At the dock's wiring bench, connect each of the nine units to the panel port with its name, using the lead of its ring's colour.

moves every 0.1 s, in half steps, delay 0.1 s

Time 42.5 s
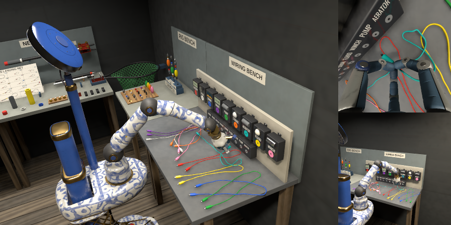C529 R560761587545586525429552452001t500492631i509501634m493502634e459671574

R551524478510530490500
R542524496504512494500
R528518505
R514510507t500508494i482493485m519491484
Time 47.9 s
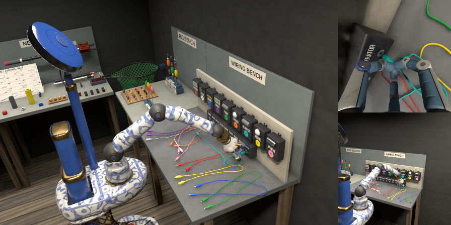C529 R575768585552583520422556470000t500492631i509502635m493502635e468682577

R504502502
R504500502
R504500502
R504500502
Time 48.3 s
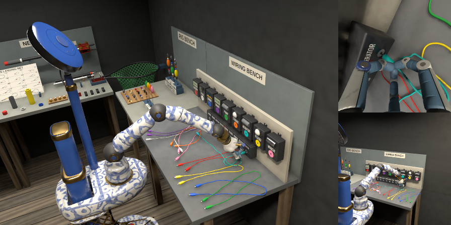C529 R575768586552583520422556470000t500492631i509502635m493502635e468683578

R506500502t500508494i481493485m520491484
R500500500t500510492i479491481m522489480
Rt500511492
hold
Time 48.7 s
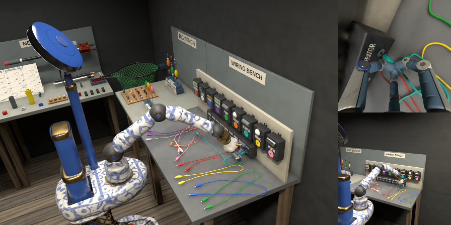C529 R575768586552583520422556470000t500492631i509502635m493502635e468683578

Ri478491481
Rm523489480
hold
Rm523489479
Ri478491480
hold
R496498498502500498500
R494500498
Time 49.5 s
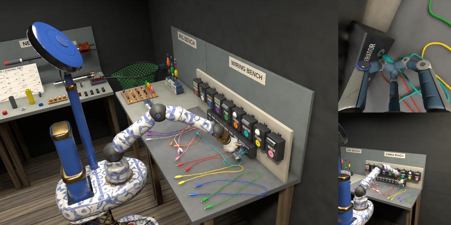C529 R575768586552583520423556470000t500492631i509502635m493502635e468682578

R496500498t500509494i481492484m520490483
Rt500507495i483494486m519491485
hold
hold
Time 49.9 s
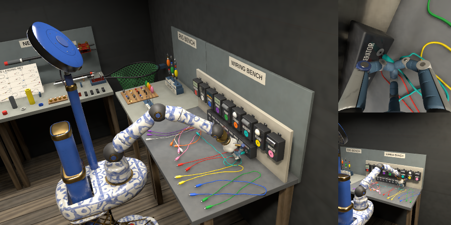C529 R575768585553582521423557471000t500492632i509501635m493502635e468682577

R500498500
R500496498
R502494496
R504494498
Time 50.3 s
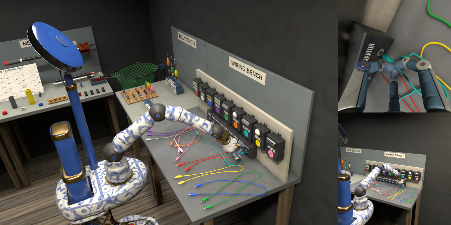C529 R575768585553582521423557471000t500492632i509501635m493502635e468682577

R504496500
R504498502
R506500502
R508500502
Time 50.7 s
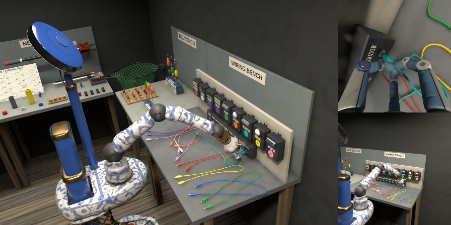C529 R576767585553583521423556471000t500492632i509502635m493502635e468682577

R508500502t500508494i482493485
R510500504t500509493i480492483m521490482
R510500504t500510492i479491481m522489480
R512500505t500511491i478491480m523488479
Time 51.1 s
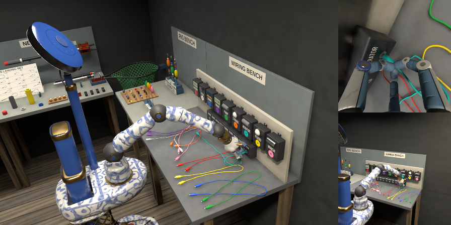C529 R577767585552583521423556471000t500492631i509502635m493502635e469684578

R514500507
R514500507i478490480
R516498507
R514500505
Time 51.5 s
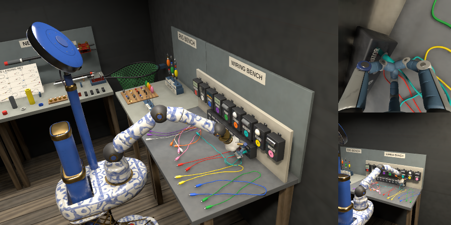C529 R578767586552583521423556471000t500493631i509503635m493503635e470684578

R514500507
R518500509
R520502509t500510492
R502502500
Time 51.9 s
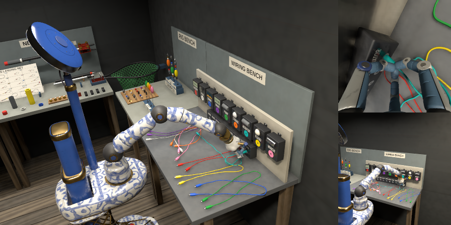C529 R579767586552583520422556471000t500494631i509504635m493505635e470686578

hold
hold
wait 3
R500502500
R498502498498500500500
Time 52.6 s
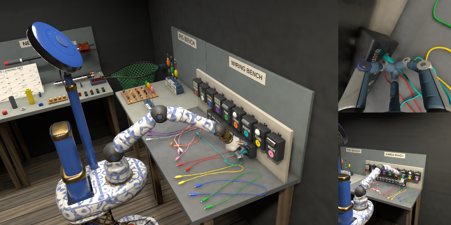C529 R578767586553583521423556471000t500494631i509503635m494504635e470685578

R498502498
R498500498
Rt500507494i482493485m519490484
R498500500t500507495i482493486m519490485
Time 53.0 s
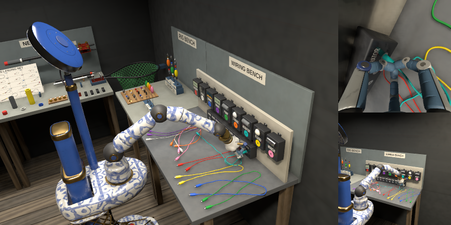C529 R578767586553583520423556470000t500493631i509502635m493503635e469684578

hold
hold
Rm518491485
Rt500503496i488497489m512495489
Rt500496499i498502494m500502494
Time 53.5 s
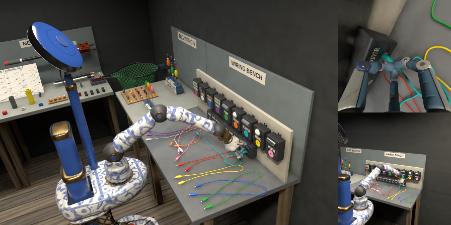C529 R578767586553583520423556470000t500492632i509501635m493502636e469684578

Rt500491501i506507497m492507497
Rt500491502i507508498m491508498
Ri507507500m491507500
Rt500496501i504503501m495503501
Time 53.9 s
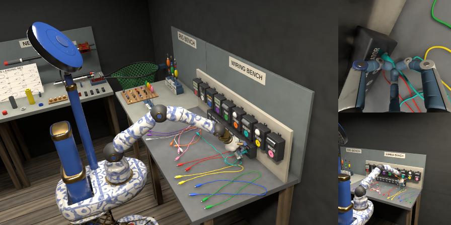C529 R577767586553583520423556470015t500484632i514507632m487508632e469684578

Ri501501501m498501501
hold
Rm501499500
hold
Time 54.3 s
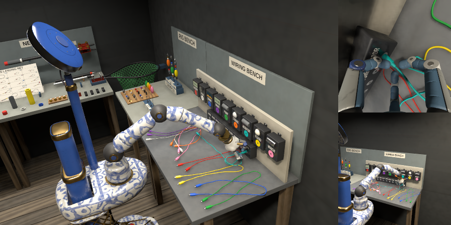C529 R577767586553583520423556470021t500481633i516509633m484509633e469684578

Rt500501500
R500498500
R492490498
R482478495500498500500
R460464500498494500500
R439458513494486504500
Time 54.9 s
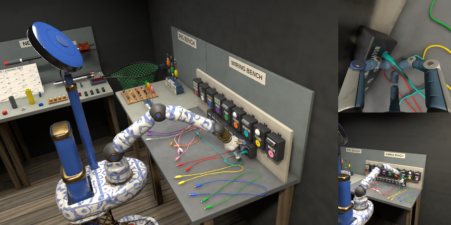C529 R576765585553583520423556470020t500482633i516509633m485509633e468682578

R424464544490470510500
R422480572485454513500
R428492587483442515500
R433494593485436515500
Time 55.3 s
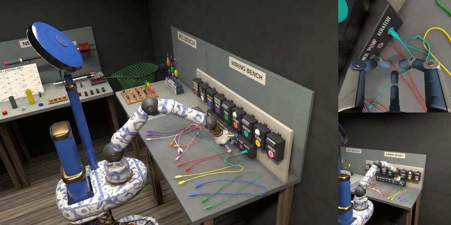C529 R559758596542587525431548446020t500482633i516509633m485509633e457671581

R441496595489432513500
R443500593493428512500
R445502593498426510500
R447502592502428510500
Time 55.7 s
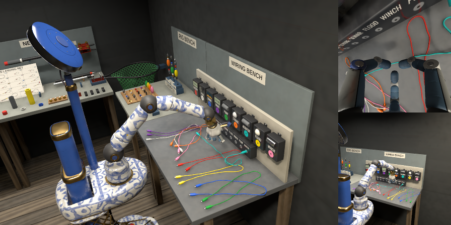C529 R547757614522592532458539418020t500482633i516509633m485509633e458672583

R447504594508428508500
R445506595512430507500
R445510597516434505500
R445518597518438503500
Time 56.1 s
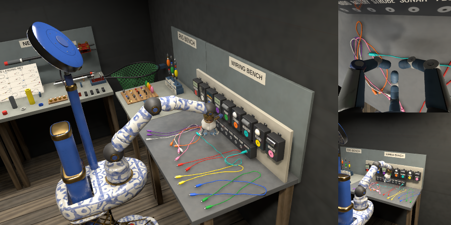C529 R535758634497591541502541409020t500482633i516509633m485509633e462677586

R454532584518448503500
R465542564516460501500
R482542535510478500500
R493532512504492500500
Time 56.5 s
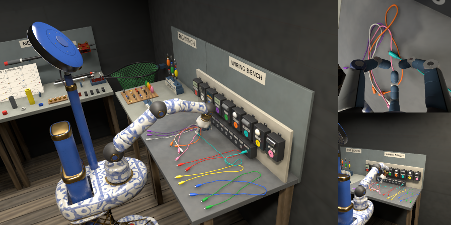C529 R524765653478586547537552423020t500482633i516509633m485509633e468687591

R498518500
R500506498
hold
hold
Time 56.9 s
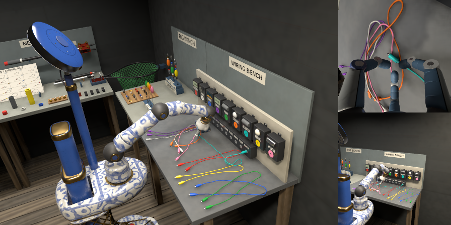C529 R524769653477585547538553424020t500482633i516509633m485509633e469688591

R502498496498494496500t500501499i498499499m502499499
R504498492499484488500t500505497i493496496m507496496
R504500490495470478500t500502499i497498499m502499499
R505500486491456470500t500506497i492496495m507496495
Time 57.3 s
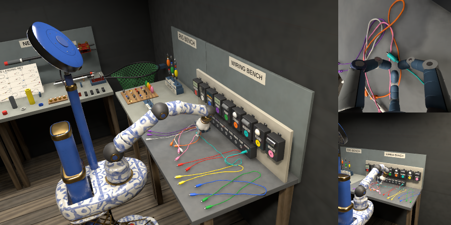C529 R525769652479588543552547429011t500485631i512507631m489506630e469687591

R507500484488442463500t500499502i502501502m497502502
R509500482486432461500
R509500482484426463500t500497502
R507500482482424467500
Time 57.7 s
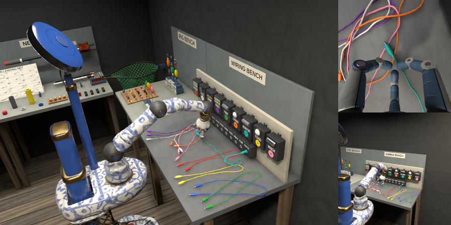C529 R527769648487596526589522460014t500485633i513507632m487508632e466686594

R507500482479424471500
R509500480477426475500
R509502480477432479500
R509502480481442485500
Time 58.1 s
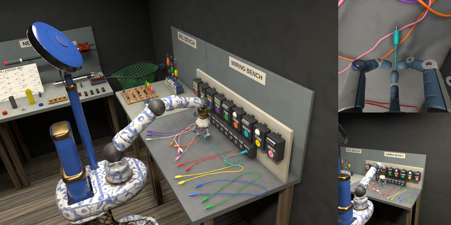C529 R529769644496600508600503506016t500484632i513508632m486508632e465685597

R511500481486464491500
R511500481494486496500
R507500486498496500500
hold
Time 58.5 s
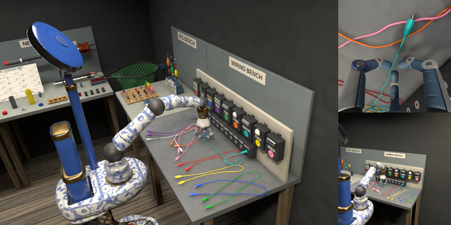C529 R531770639501600500596499529016t500484632i513508633m486508632e464685598

hold
hold
R500504500
R502512502
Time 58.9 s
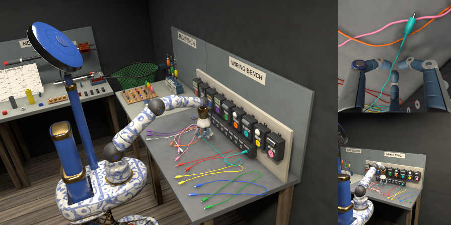C529 R531770639500600500596500529016t500484632i513508633m486508632e464685598

R504520502
R506524502
R506526502
R502526502
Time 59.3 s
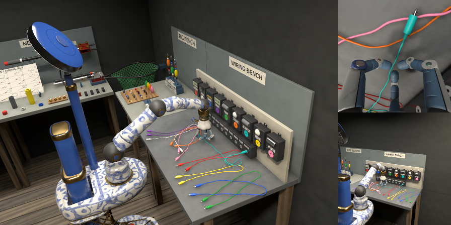C529 R532775640500600500596500529016t500484632i513508633m486508632e466688599

R500520500
R500516500
R502512500
Re504504494
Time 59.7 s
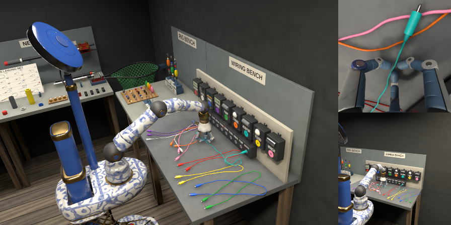C529 R532778640500600500596500529015t500484632i513507632m486508632e467689599

R500506500
Ri501501501m500500501
Rt500499501
hold
Rt500502501i498500501m502499501
Rt500504501i496498501m504498501
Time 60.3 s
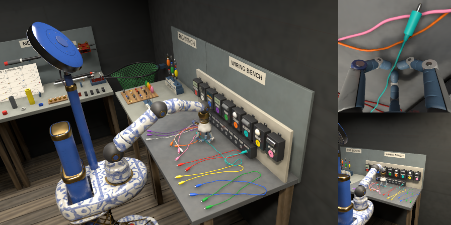C529 R532778640501600500596500529015t500484632i513507632m486508632e467690598

hold
Rt500504500i496498500m504498500
Rt500504500i496498500m504498500
Rt500504500i496498500m504498500
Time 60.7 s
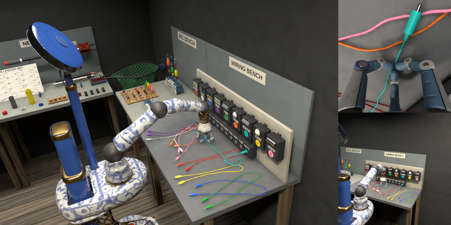C529 R532778640501600500596499529006t500489632i509505632m490506632e467690598

Rt500504501i496498501m504498501
Rt500504500m504498500
Rt500505500i499500500m504497500
Rt500501499i498499499m502499499
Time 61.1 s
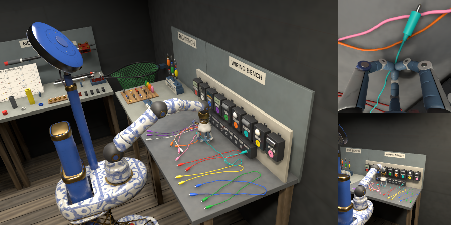C529 R532778640501600500596499529002t500492634i508505634m492505634e467689598

Rt500505496i493496495m506496495
Rt500508494i488493491m511493491
Rt500511492i485491488m514492488
Rm514492489
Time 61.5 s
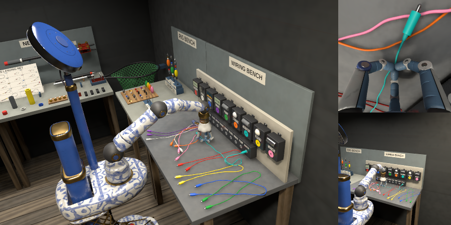C529 R532778640501600500596499529001t500492633i508504633m492505633e467689598

Ri486492489
hold
hold
R500498500
R500486500
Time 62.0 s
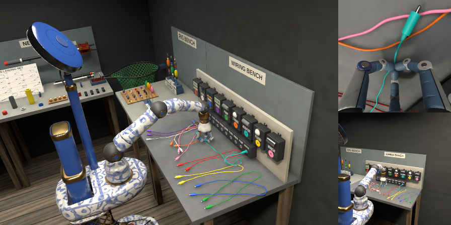C529 R532778640501600500596499529001t500492633i508504633m493505633e467689598

R500462498
R500440494
R500422492500492500500
R500414494500482500500
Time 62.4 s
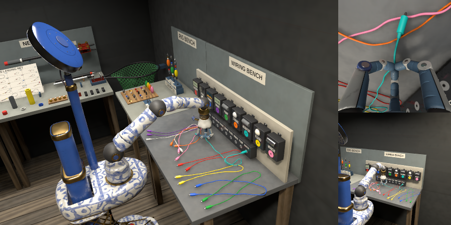C529 R533769639500600500596500529001t500492633i508504633m493505633e466687598

R496412494500468500500
R490414490500454500500
R479424479498446500500
R468434464498440500500
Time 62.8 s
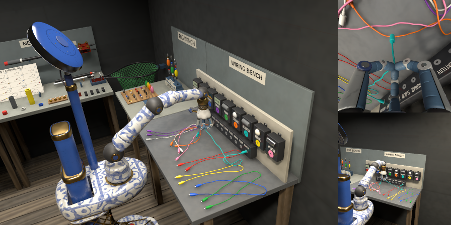C529 R530748636501600500581499559000t500492633i507504633m493505633e461679593

R458454452500436502500
R453472444500436502500
R451488440498434500500
R449496437498434500500
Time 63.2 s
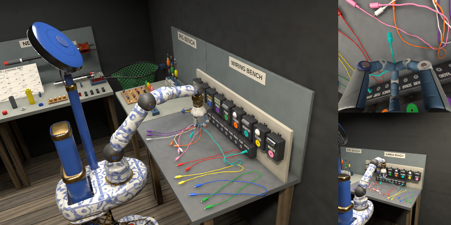C529 R521742625501600500544499590000t500492633i507504633m493504633e451666582

R451506436498436502500
R453514436500438502500
R455530440500440502500
R461546446498442500500
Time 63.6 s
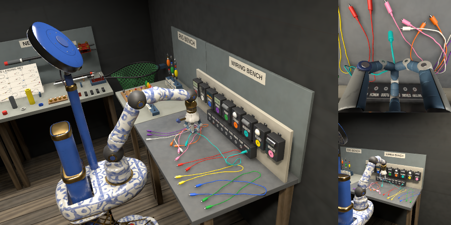C529 R510745611501600500499500600000t500492633i507504633m493504633e442659573

R480564463498452500500
R497580480498464502500
R514588497500480502500
R526584505
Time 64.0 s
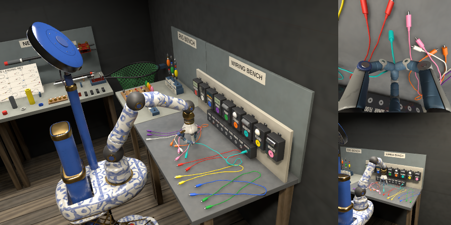C529 R508759606500600500473500596000t500492633i507504633m493504633e443659571

R533574512e558540505
R537560516e554540507
R535542516
R533528514500500498500
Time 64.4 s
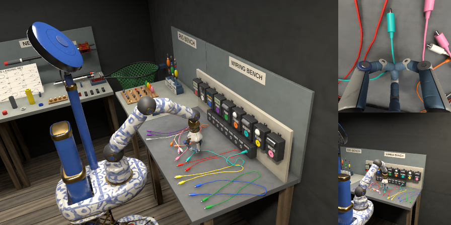C529 R515774609500600500472500596000t500492633i507504633m493504633e455668572

R526516509
R516508505
R508502502
hold
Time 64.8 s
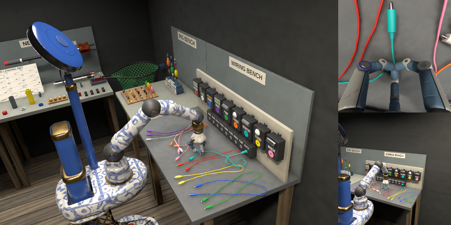C529 R520777611500600500472500596000t500492633i507504633m493504633e460673573

R500498500
hold
hold
hold
Rt500507494i489494491m511494491
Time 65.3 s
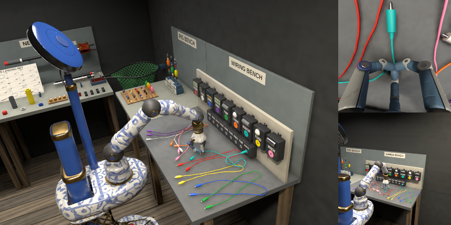C529 R520777611501600500472500596000t500492633i507504633m493504633e460673574

Rt500494500i502501499m498501499
Rt500478503i518510503m482510503
Rt500474504i523514504m477514504
Rt500477503i522513504m478513504
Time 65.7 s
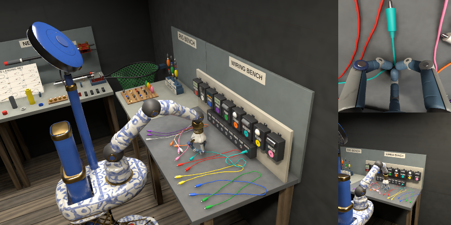C529 R520777611501600500472500596019t500481635i514508634m486508634e460673574

Rt500489501i512507501
Ri505503500m495503500
hold
Rt500501499
hold
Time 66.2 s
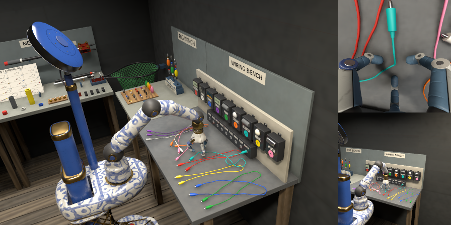C529 R520777611501600500472500596055t500464637i531518637m469518636e460673574

Rt500500501
Rt500499501
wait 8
R500492500
R500480500
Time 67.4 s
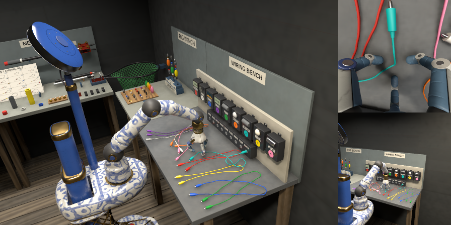C529 R520776611501600500472500596055t500464637i531518637m469518636e460672574

R498458500
R498436500
R500432500
R500448500
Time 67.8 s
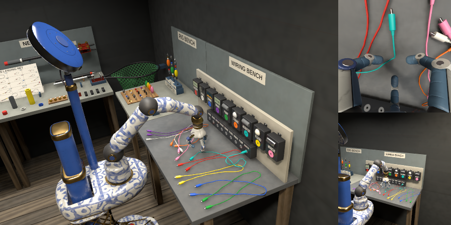C529 R520765611501600500472500596055t500464637i531518637m469518636e456668573

R500470500
hold
hold
hold
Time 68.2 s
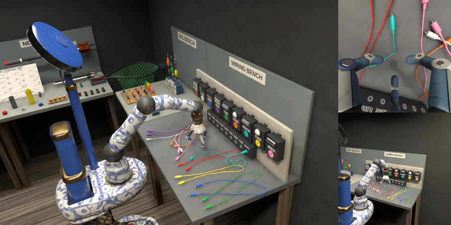C529 R520761611501600500472500596055t500464637i531518637m469518636e455667573

R496502498496506502500t500506496i495497496m505497496
R494504494492516506500t500512496i490494496m510494496
R491506488486530509500i490494497m511494497
R487510483479544513500i491495499m509495499
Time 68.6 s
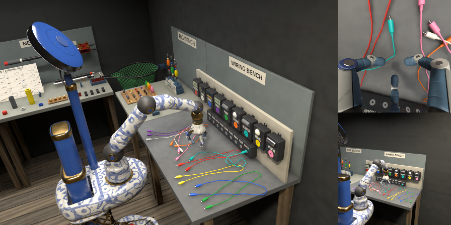C529 R519762609496600494483505598037t500474633i523513633m477514633e456668575

R485512483469556515500m505497500
R485512483461564514500t500502500i495497500m505497500
R483514481455568510500t500504500i496498500
R483514481454566506500t500503499i498499499m501499499
